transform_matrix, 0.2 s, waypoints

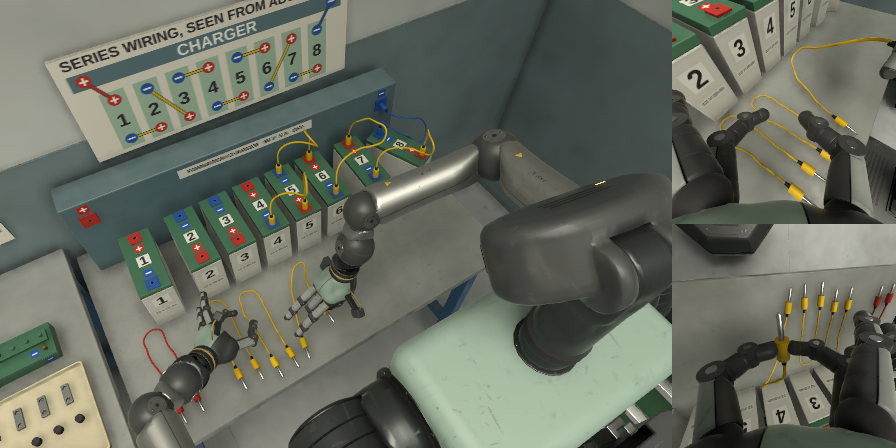R 418 67 890, 0 30 -95, -5 95 30, 9, tips 0 -16 128, 23 82 144, 0 11 130, -23 82 144. L 500 237 872, 50 -69 -52, -83 -55 -7, 33, tips 0 26 144, 23 -102 129, 0 -25 146, -23 -103 129. Base. Camera 10 307 1918, 48 -31 -82, -51 -86 2
right matrix: -0.999 -0.045 0.001 0.418 -0.043 0.954 0.297 0.067 -0.014 0.297 -0.955 0.890; gripper: 0.009; thumb: 0.000 -0.016 0.128; index: 0.023 0.082 0.144; middle: 0.000 0.011 0.130; ring: -0.023 0.082 0.144
left matrix: 0.241 -0.832 0.500 0.500 -0.469 -0.551 -0.690 0.237 0.850 -0.068 -0.523 0.872; gripper: 0.033; thumb: 0.000 0.026 0.144; index: 0.023 -0.102 0.129; middle: 0.000 -0.025 0.146; ring: -0.023 -0.103 0.129
base: 0.000 0.000 0.000

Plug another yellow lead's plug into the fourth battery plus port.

right matrix: -0.999 -0.036 -0.001 0.417 -0.034 0.934 0.355 0.066 -0.012 0.355 -0.935 0.944; gripper: 0.000; thumb: 0.000 -0.007 0.124; middle: 0.000 -0.003 0.122
left matrix: 0.289 -0.774 0.563 0.487 -0.450 -0.629 -0.634 0.213 0.845 -0.070 -0.530 0.864; gripper: 0.034; thumb: 0.000 0.027 0.144
